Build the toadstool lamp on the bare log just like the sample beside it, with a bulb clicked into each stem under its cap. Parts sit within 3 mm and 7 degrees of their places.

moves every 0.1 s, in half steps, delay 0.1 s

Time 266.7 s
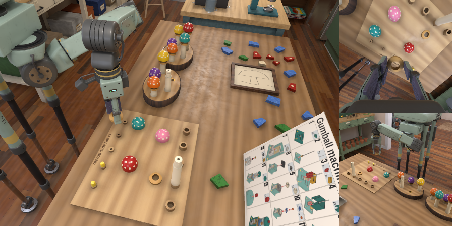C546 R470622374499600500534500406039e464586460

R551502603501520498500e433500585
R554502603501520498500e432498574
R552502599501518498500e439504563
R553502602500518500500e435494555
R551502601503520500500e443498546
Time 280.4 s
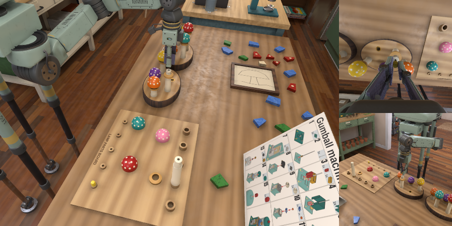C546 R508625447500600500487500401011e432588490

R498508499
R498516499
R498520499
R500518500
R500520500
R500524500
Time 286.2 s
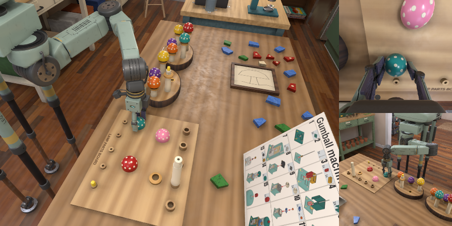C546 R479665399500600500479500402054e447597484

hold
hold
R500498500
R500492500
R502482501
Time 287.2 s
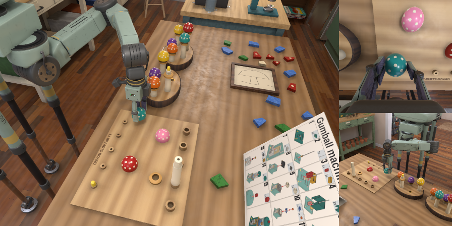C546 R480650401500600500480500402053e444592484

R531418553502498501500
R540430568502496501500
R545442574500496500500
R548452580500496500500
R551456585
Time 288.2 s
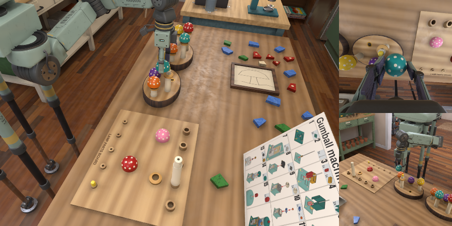C546 R502622439500600499486499401053e431585490

R528516544
R515522523
R505516507
hold
hold
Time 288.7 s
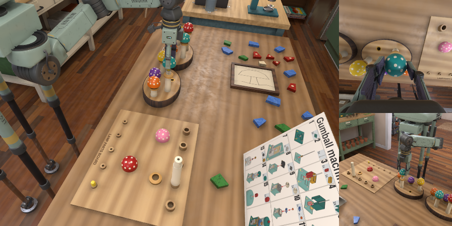C546 R507624447500600500487500401053e432587490

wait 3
R498514499
R498528499
R500536500
R501532498
R500526500
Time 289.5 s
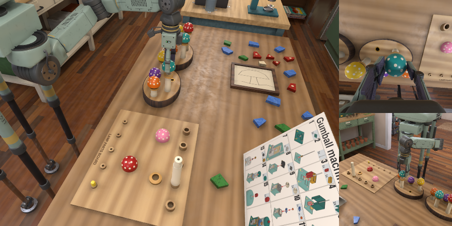C546 R507629447500600500487500401053e431590491

R500520500
R500510500
hold
hold
R500504500500500500512
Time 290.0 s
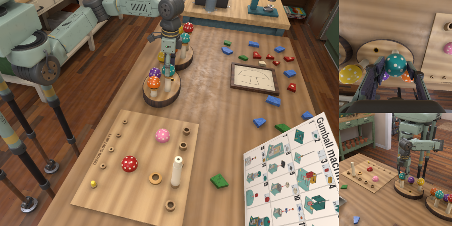C546 R507633447500600500487500401053e431592492

hold
hold
hold
R500498500
hold
hold
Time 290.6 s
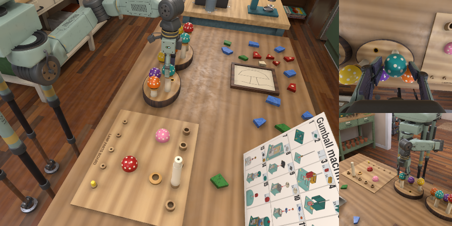C546 R507634447500600500487500401066e431592492

hold
R500474500500500500470
R501448496
R502432476
R503432453
R506448424
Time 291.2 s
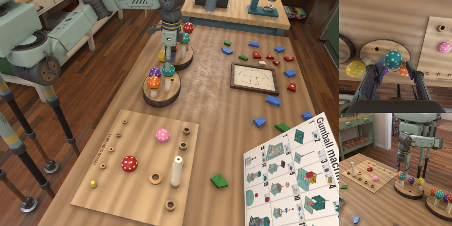C546 R508623444500600500487500401050e432588490

R506472406502502501500
R507492393500504500500e550476456
R508500391e549480455
R505504395499502502500e551486452
R507504393499502502500e554488446
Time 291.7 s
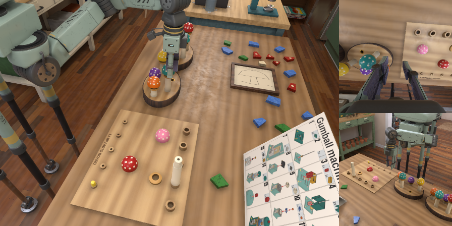C546 R509618419500600501485501401036e444580479

R508506391500502500500
R507504393498502499500
R507504393498504499500
R507506396
R507506393
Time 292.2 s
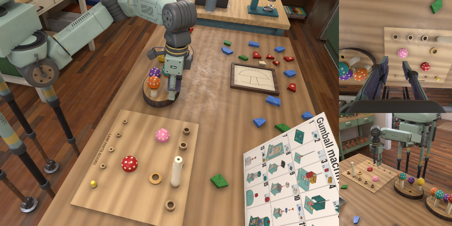C546 R511619391500600500482500402036e458578464

R506506390498502499500
R507504393
R508504391498504499500e535494412
R508504389
R507506393500502500500
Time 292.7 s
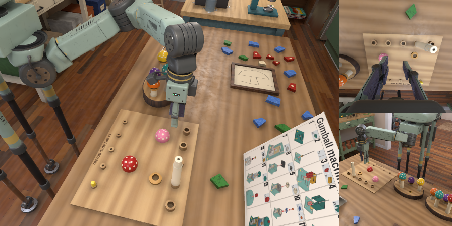C546 R513620362500600500480500402036e469577442

R505508395500502500500
R507512401
R506518419498502499500
R505524441
R503520471
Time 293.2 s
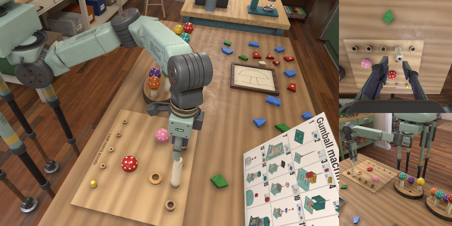C546 R514624338499600501479501402036e475579418

R501514493
R502508501
hold
hold
hold
hold
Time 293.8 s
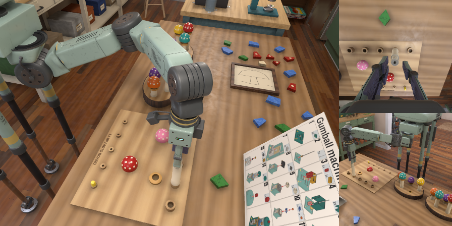C546 R514626335500600500479500402036e476581416

R500520503500500500493
R500542503
R500546503
R499534502
R500518500
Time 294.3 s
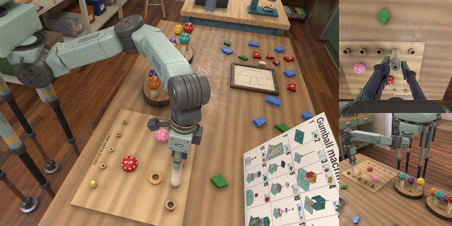C546 R515633336500600500479500402029e477583417

R500506500
hold
hold
R500500500500500500484
hold
hold
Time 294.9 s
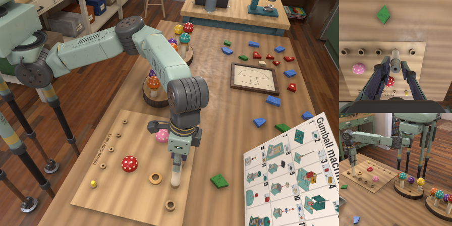C546 R514635336500600500479500402027e478584418

hold
hold
hold
hold
hold
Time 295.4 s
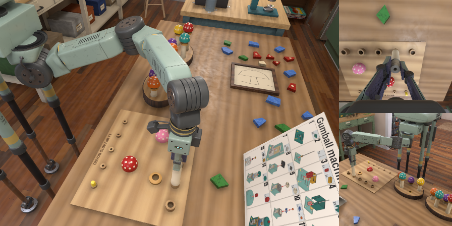C546 R514635336500600500479500402020e478584417

R500488500
R500466500
R500446518
R499440551498496499500
R499446585500492500500
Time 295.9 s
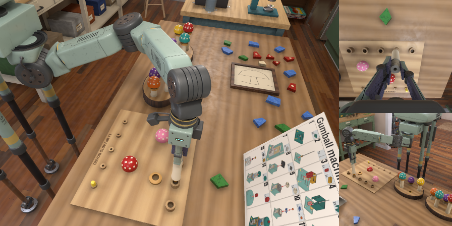C546 R514627338500600500479500402020e477582418

R499452604500488500500e472468586
R498460611502486501500e468470588
R498462614502486501500
R497464615502488501500
R500464612502488501500
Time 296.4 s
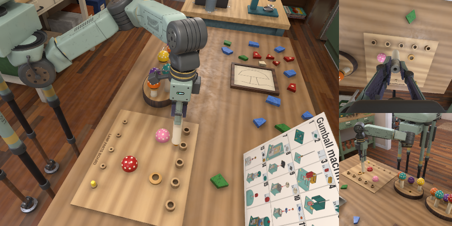C546 R514616365500600500490500401020e469574439

R498462614502486501500
R498464611500486500500
R498466614500488500500
R498464614502488501500e450488560
R500464615502486501500e451488552
